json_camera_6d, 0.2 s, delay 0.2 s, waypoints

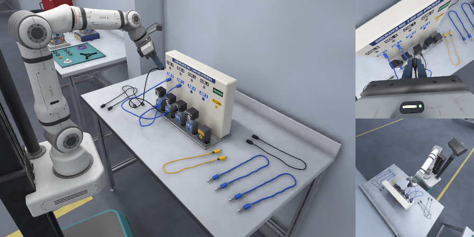R -78 -233 1165, 49 67 56, 16 57 -81, 12. Base. Camera 811, 0 -81 -58
{"arm": {"position": [-0.078, -0.233, 1.165], "rotation": [0.858, -0.485, -0.171, 0.159, 0.566, -0.809], "gripper": 0.012}, "base": [0.000, 0.000, 0.000]}

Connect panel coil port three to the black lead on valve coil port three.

{"arm": {"position": [-0.090, -0.289, 1.251], "rotation": [0.775, -0.631, 0.024, 0.447, 0.522, -0.727], "gripper": 0.000}, "base": [0.000, 0.000, 0.001]}
